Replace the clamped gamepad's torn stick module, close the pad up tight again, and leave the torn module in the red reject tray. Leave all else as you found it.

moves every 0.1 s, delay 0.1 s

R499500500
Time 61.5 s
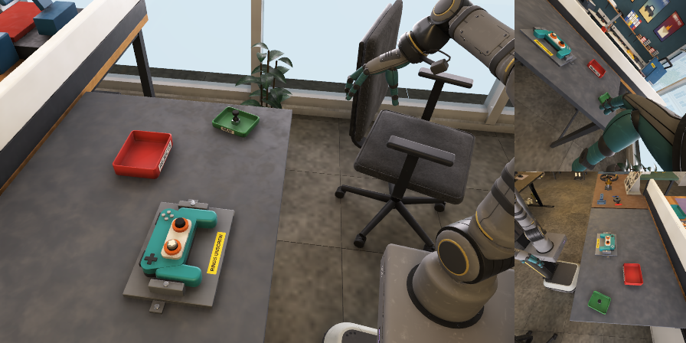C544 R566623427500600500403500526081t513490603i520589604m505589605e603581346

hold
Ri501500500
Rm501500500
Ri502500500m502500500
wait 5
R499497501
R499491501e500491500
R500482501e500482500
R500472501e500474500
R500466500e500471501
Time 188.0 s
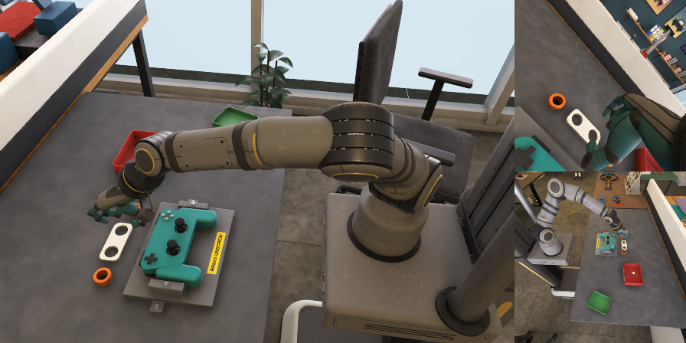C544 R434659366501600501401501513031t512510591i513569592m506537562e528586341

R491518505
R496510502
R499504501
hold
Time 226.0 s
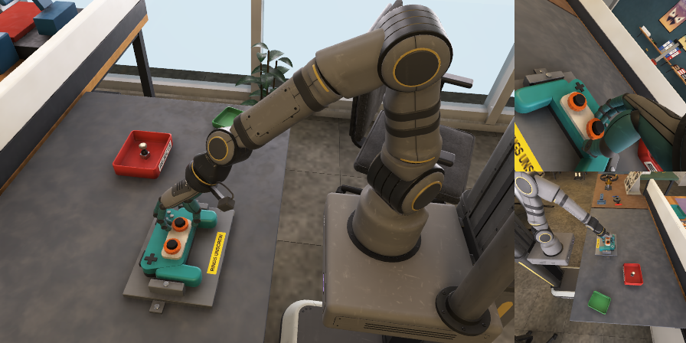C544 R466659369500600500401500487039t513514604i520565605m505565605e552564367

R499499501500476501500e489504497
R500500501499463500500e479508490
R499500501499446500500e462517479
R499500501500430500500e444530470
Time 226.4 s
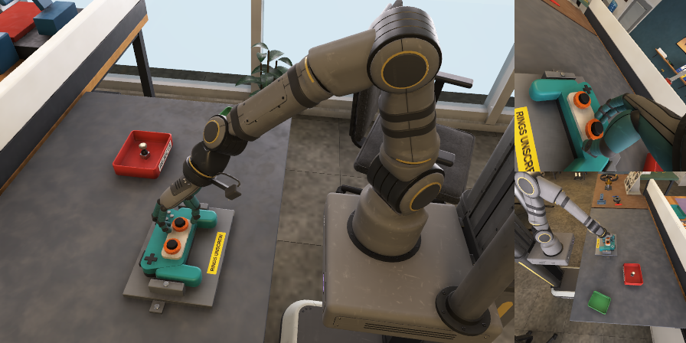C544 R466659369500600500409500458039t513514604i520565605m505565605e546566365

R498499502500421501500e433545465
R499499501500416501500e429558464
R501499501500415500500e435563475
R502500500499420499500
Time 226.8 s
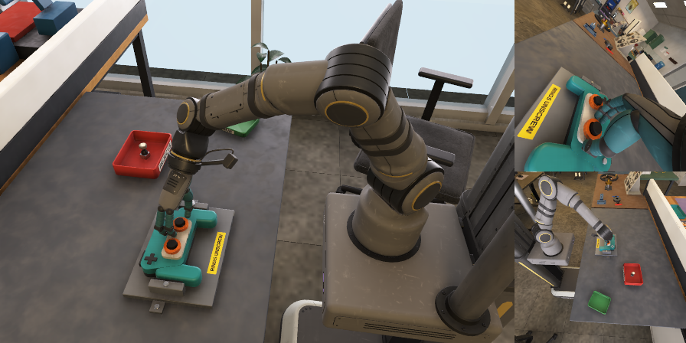C544 R465659369499600501467500406039t513514604i520565605m505565605e527580354

R502501500499429498500t500501500i500499500m500498500
R502501501499449498500t500505500i500495500m500495500
R501501501500469498500m500495500
R501501501500486499500t500504500i500495500m500495500
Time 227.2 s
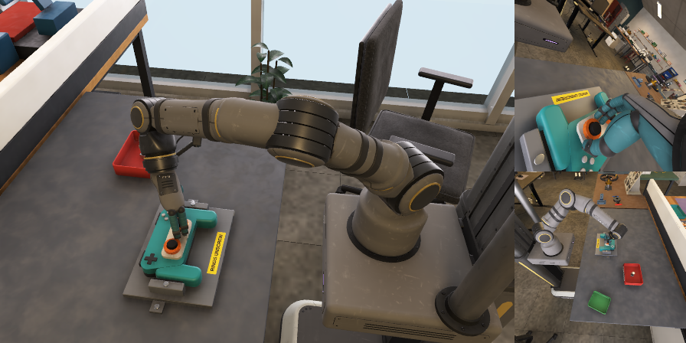C544 R465659369499600500537500407033t513516604i520562605m505561605e517591355

Rt500504500i500495500m500495500
Rt500499500i500495500m500495500
Rt500505499i500498499m500498499
Rt501513497i499495498m500495497
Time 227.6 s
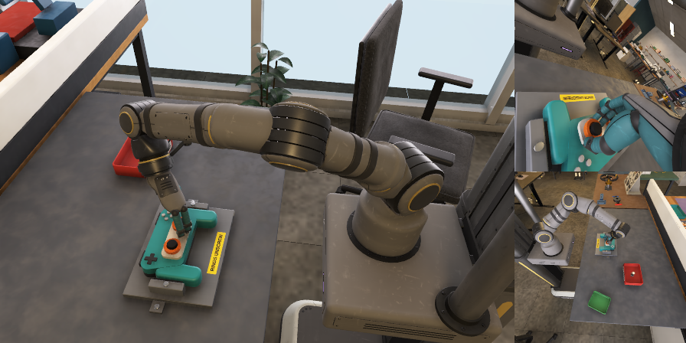C544 R465659369500600500544500410027t513518604i520558605m505558605e517592355

Rt502521494i499492497m500492496
Ri499491498m499491497
Rt502520495i499490498m499490497
Rt502519495
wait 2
R500499501500516500500
R501500501500534500500
R501499501500555500500
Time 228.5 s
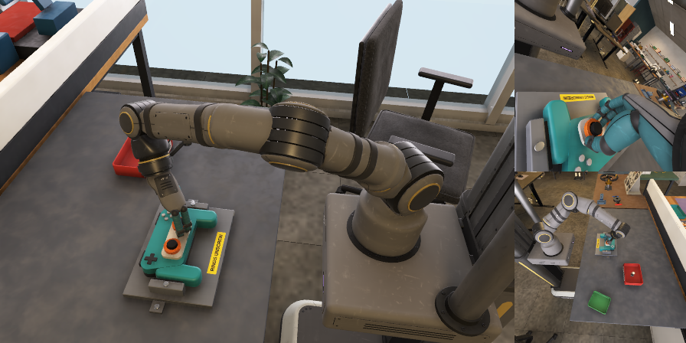C544 R465659369500600500538500407025t513520604i520558605m505557605e518590354

R501499500500569500500
R501499500500578500500
R501499500500583500500
R501500500499584500500
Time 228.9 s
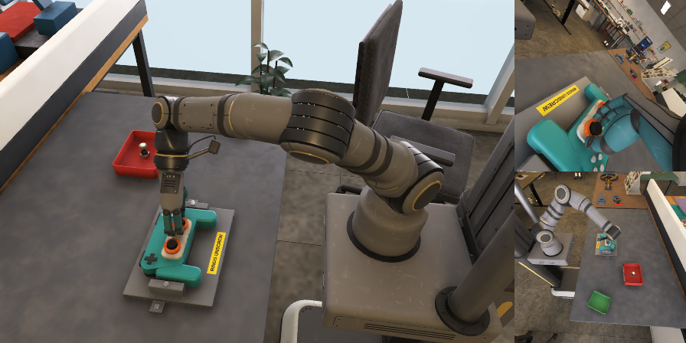C544 R465659369500600501470501405025t513519604i520558605m505556605e529581349

R501500500499585500500
R502500500499585500500
R502500500500585500500
R502500500500581501500e543527437
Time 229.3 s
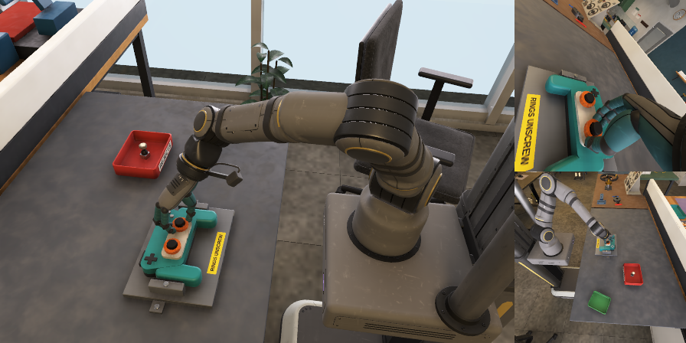C544 R465659369501600500407501464025t511519604i520557605m505557605e545576338

R501500499501575502500
R500500499501571502500
R500500498501570502500
R499500498501572501500t505519494i498489497e497588452
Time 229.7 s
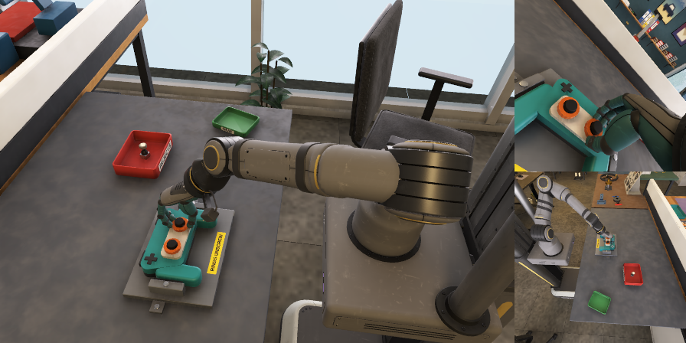C544 R465659369501600499409502541025t511520604i521558605m505558605e552593317

R499501498502576500500e483566475
R499501499502581499500e469535497
R499501499503584499500e456507516
R499501500503586499500e446493530
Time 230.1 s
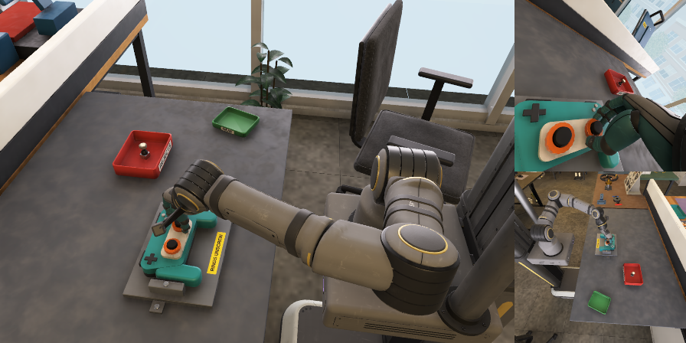C544 R465659369501600497465503594025t511521604i520559605m505559605e545608313

R499501500503586500500e438493540
R499501500502584500500e437493549
R499500500501576499500e443494552
R499500500500564499500t503513497i498492498m500492498e454491551
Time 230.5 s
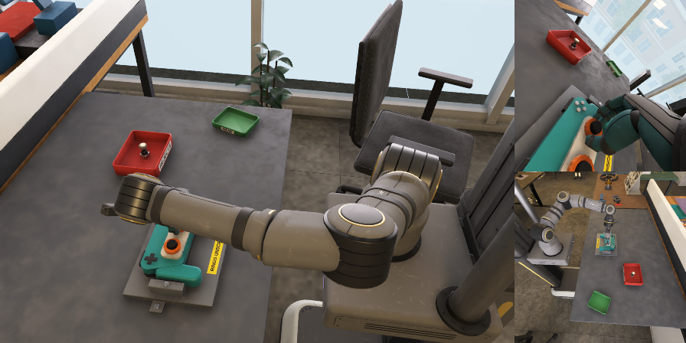C544 R465659369499600500551501586025t512521604i520559605m505558605e528605325

R499500501500543499500t501504500i500498500m500498500
Rt499500500i500501500m500501500
Rt499499500m500502500
Rt500499500i500502500m500502500
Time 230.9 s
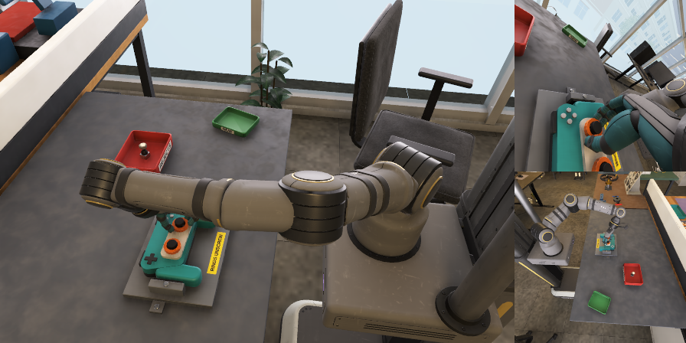C544 R465659369500600501583500555028t512519604i520560605m505559605e520604334

Rt501498500i500502500m500502500
Rt501494500i500505500m500505500
Rt501494500i500504500m500505500
Rt501495500i500501500m501505500
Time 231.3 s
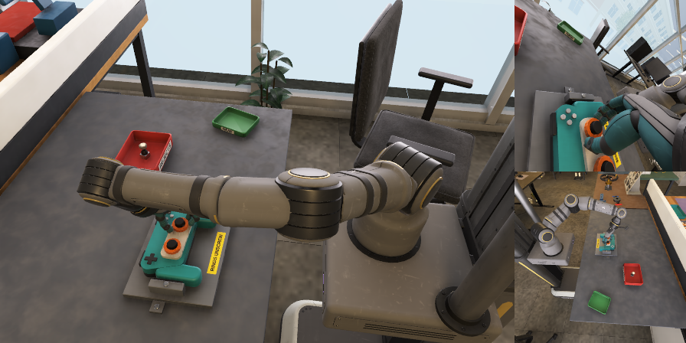C544 R465659369500600500584500554035t512516604i520564605m505563605e520604334

Rt500499500m501504500
R500500501500497500500
R500499501500483500500m500499500
R500499500500465500500t500501500
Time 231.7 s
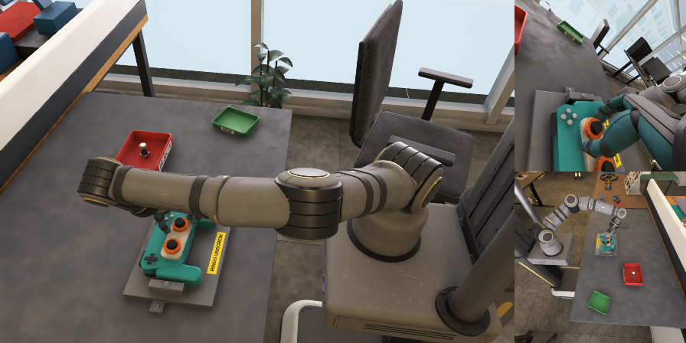C544 R465659369500600500584500555040t513513604i520564605m506567605e521604334

R500499500500445500500e539477473
R500499500500431500500m500499500
R501499500500421500500
R501499500501417500500
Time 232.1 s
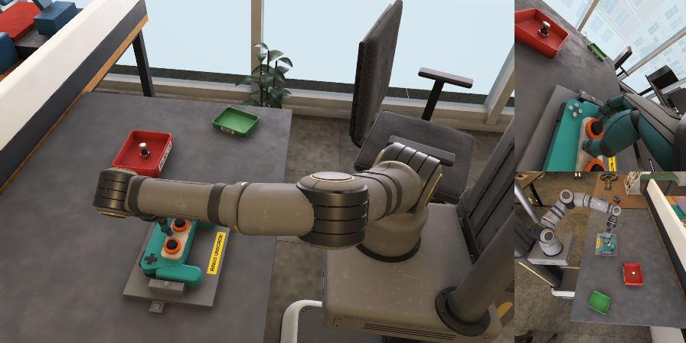C544 R465659369499600499543501590038t513514604i520564605m505565605e533596326

R502499500501415500500e559447507
R502500501502415500500
R502500501501415500500
R502502500501419500500
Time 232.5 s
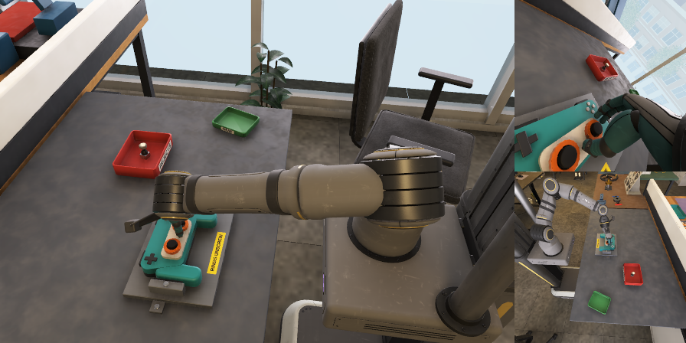C544 R465659369500600499458501591038t513514604i520564605m505565605e550579330

R502502499500433501500
R501501499500449501500
R500499499500462501500
R500499500500469501500
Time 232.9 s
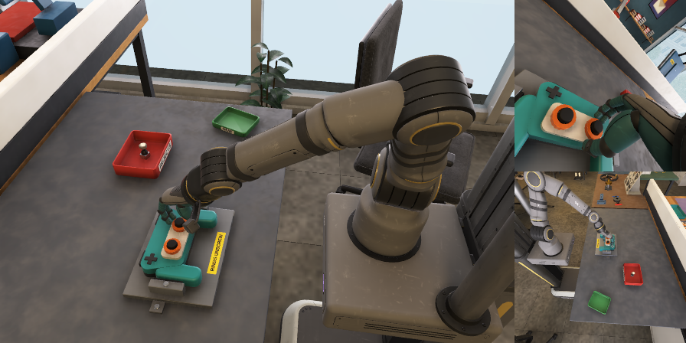C544 R466660369501600500410501543038t513514604i520564605m505565605e553567351

R500499500499472501500
R500498501499473501500
R499497501499475501500
R499497501500476501500
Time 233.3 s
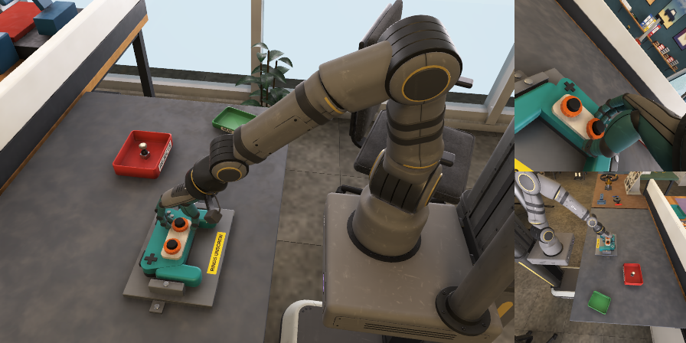C544 R466660369501600500401501514038t513514604i520564605m505565605e553564364

R499497501500477501500
R499498500500477500500
R499498500500478501500
R499499501500478501500
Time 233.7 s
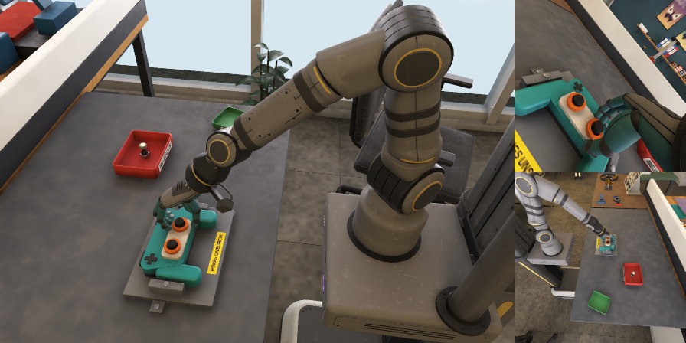C544 R466659369501600500400501491038t513514604i520564605m505565605e552564367

R499499501500478501500
R499500501500475500500e488504495
R499500501499460500500e475510487
R499500501499442500500e457520476
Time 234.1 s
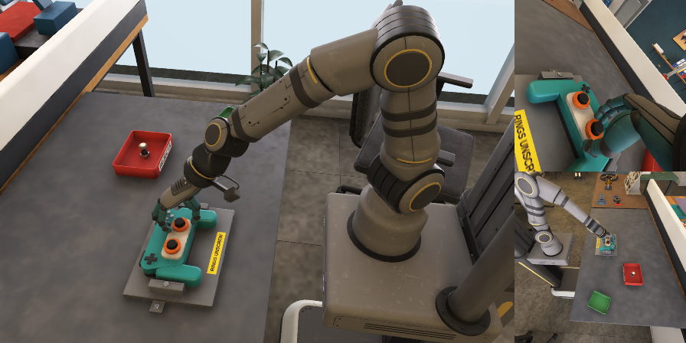C544 R466659369500600500406500467038t513514604i520564605m505565605e549565366

R499500501499428501500e441533468
R498500501500421501500i500501500e433547464
R499499501500425501500e436554467
R500500501500435500500t500503500i500497500m500498500e446554472
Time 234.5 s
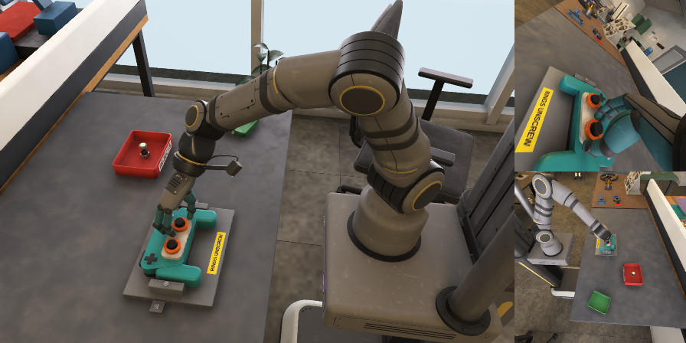C544 R465659369499600500450500413038t513514604i520565605m505565605e531576356

R502500500499455499500t500505500i500495500m500495500
Ri500495500
R502500501500488499500t500504500i500495500m500495500
R501500501t500499500i500495500m500495500
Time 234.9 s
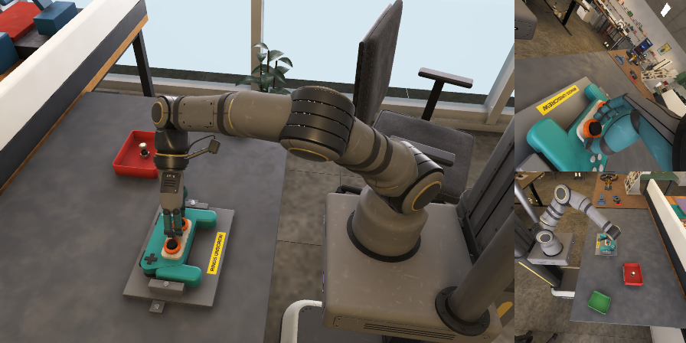C544 R465659369500600500495500400031t513517604i520560605m505560605e522585352

Ri500495500m500495500
Rt500505499i499498499m500499499
Rt501514497i499495498m500497498
Rt502521495i499492498m500493497
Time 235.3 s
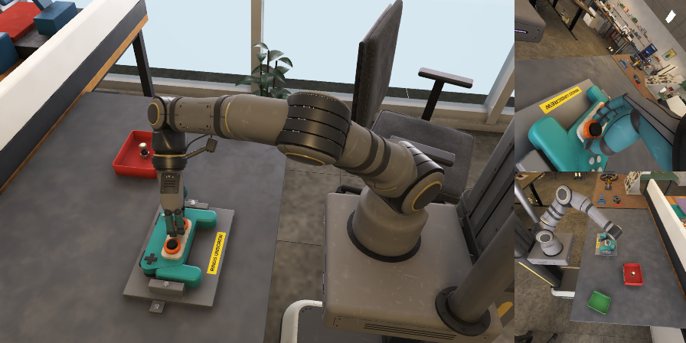C544 R465659369500600500498500400028t513517604i520558605m505558605e522586352

Rt502521494i499490497m499491497
hold
Rt501516496i499491498m500492498
Rt500513497i499492498m500493498
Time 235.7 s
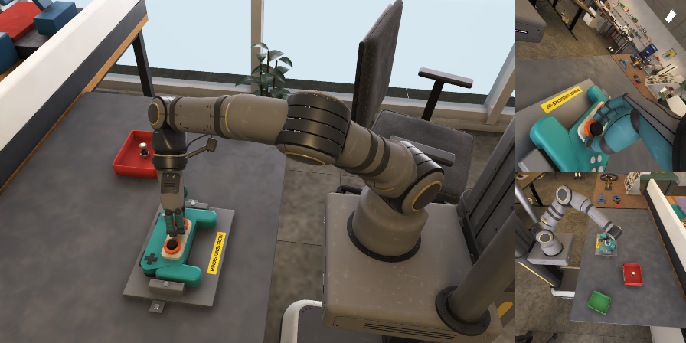C544 R465659369500600500498500400026t513519604i521558605m505558605e522586352

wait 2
R500500500500516500500
R500500500500534500500
R500500500500555500500
R500500500500569500500e542476475
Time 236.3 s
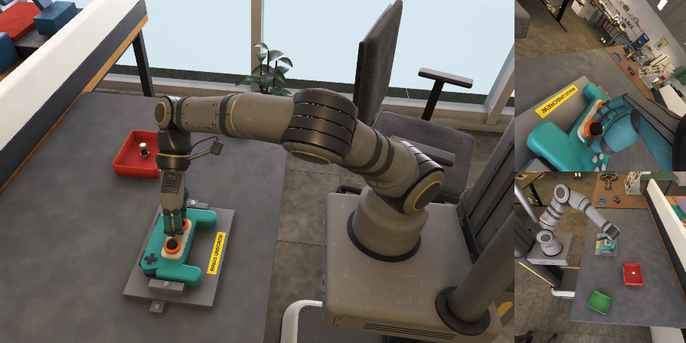C544 R465659369500600501472500404026t513519604i521557605m505558605e526583350

R500500500499578500500t501516496
R501500500499582500500t501519495i498492498m500492497
R501500501499584500500t502521494i498491498e555494456
R501500501500583500500
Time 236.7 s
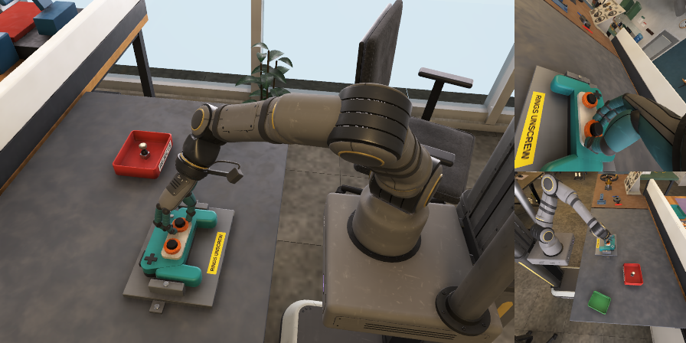C544 R465659369501600500410501456026t511519604i520557605m505558605e541577340

R501500501500579501500m500491497
R500500500501574502500e531553431
R500500500501571502500
R499500500502571501500
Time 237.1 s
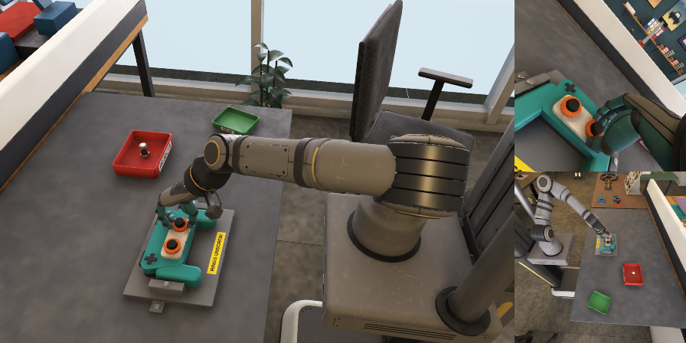C544 R465659369501600499406501534026t511520604i520558605m506559605e552588321

R500500500502573500500e495585458
R500501500502578500500e482561480
R500501500502582499500t505518495i499489497m499488496e468530501
R500502500503585499500e455503518
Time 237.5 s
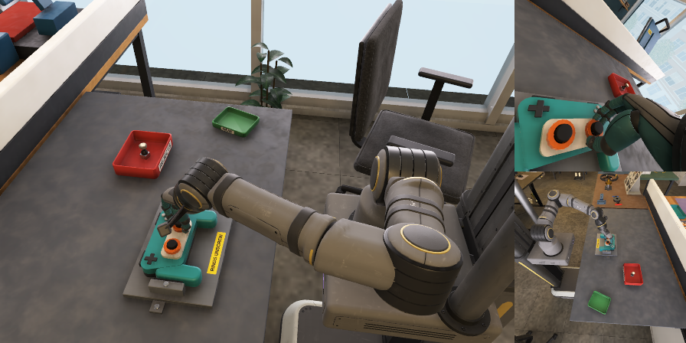C544 R465659369500600497457502590025t511521604i520558605m505560605e548608311

R500501501503586499500e444489533
R500501501503586499500e438490542
R500501500502583499500e438492550
R500501500501575499500e444494552
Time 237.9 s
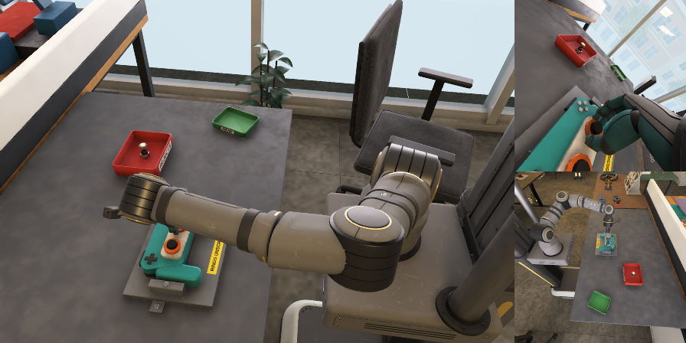C544 R465659369499600500543501590025t513521604i521558605m505559605e531606322

R500500500500561499500e456493548
R500500500500540498500
R500500500499522499500
R500500500499510499500
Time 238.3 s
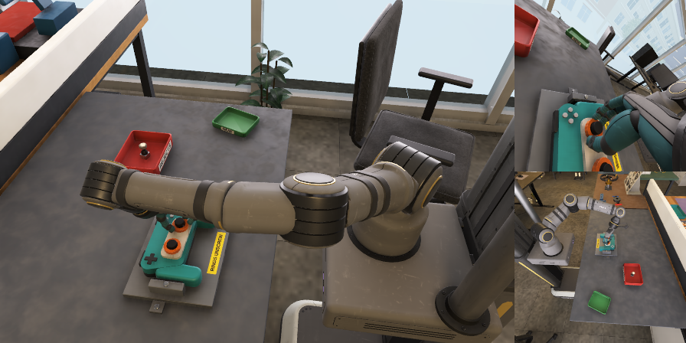C544 R465659369500600501582500557025t510521604i522558605m505559605e521604333

hold
Rt508517495i497489497
hold
Rt505511497i498492498m500492497
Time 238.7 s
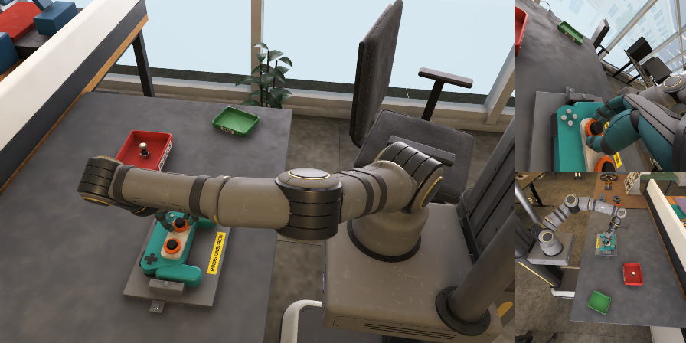C544 R465659369500600500584500554025t511521604i521558605m505559605e520604334

Rt501503500i500498500m500498500
Rt499500500i500501500m500501500
Rt500499500i500502500m500501500
Rt500498500i500502500m500502500
Rt500497500i500502500m500502500
Rt501495500i499506500m500505500
Rt502495500m500505499
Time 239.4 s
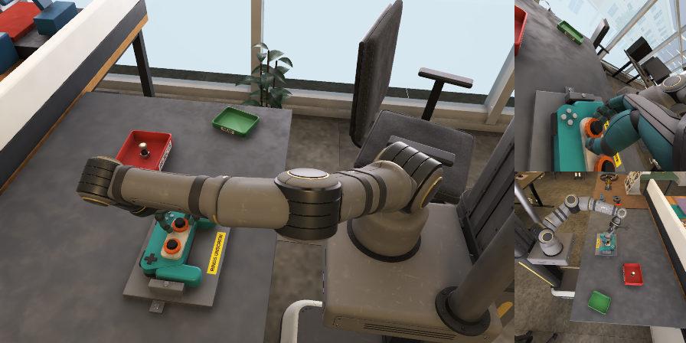C544 R465659369500600500585500553033t510517604i522562606m505563605e520604334

Ri498505499m500505499
Ri499501500m500503500
Ri499499500m500499501
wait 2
Rm500499500
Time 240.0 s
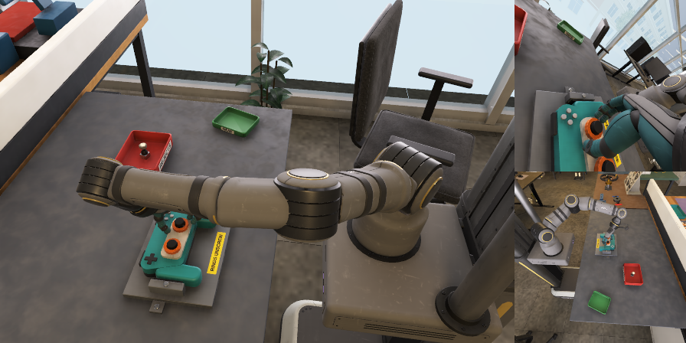C544 R465659369500600500585500553039t512514604i520565605m505566606e520604334

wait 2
R500493501
R500486501500499500500
R500482500500496500500
R500482500500491500500
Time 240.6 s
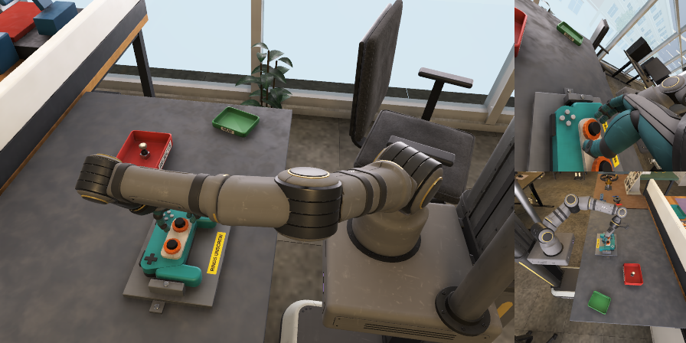C544 R465656369500600500584500554039t512514604i520565605m505566606e520603334

R500486498500477500500
R500492497500461500500e529481480
R500496495500445500500e542474474
R500498494500434500500e552468475
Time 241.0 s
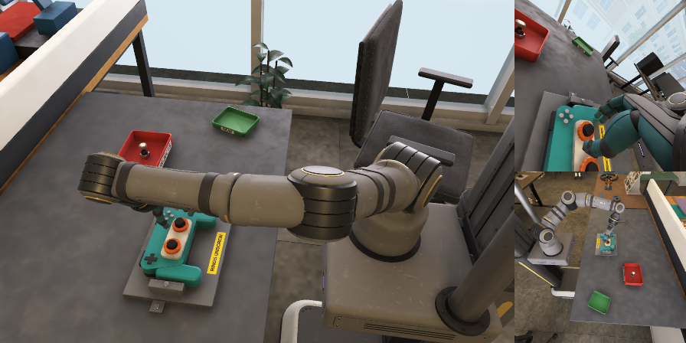C544 R465653368500600500563500578039t512514604i520565605m505566606e527598330

R500499493501427500500e559463481
R500499493501424500500
R500500493501423500500
R500500493501423500500
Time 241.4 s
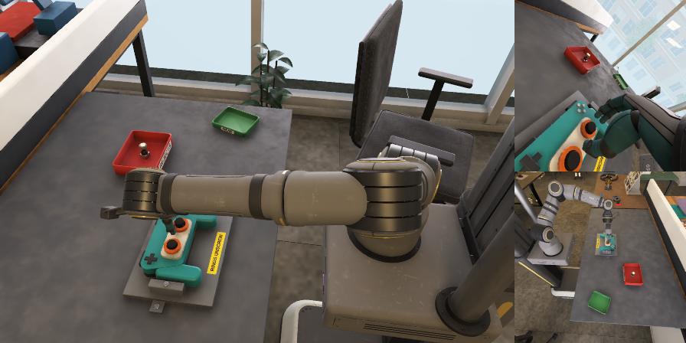C544 R464653366500600499491501600039t512514604i520565605m505566606e544587326

R500501493501423500500
R499501493500424500500
R500502493500425500500
R500503493499428500500
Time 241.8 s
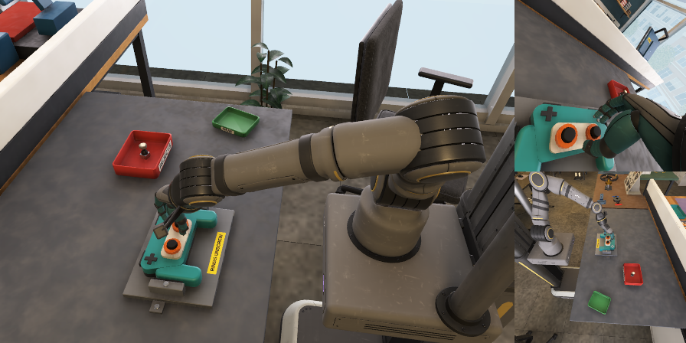C544 R464653364501600500422501563039t512514604i520565605m505566606e556571339

R500501494499437501500
R499498495499447502500
R498495496500455503500
R498494498500460502500
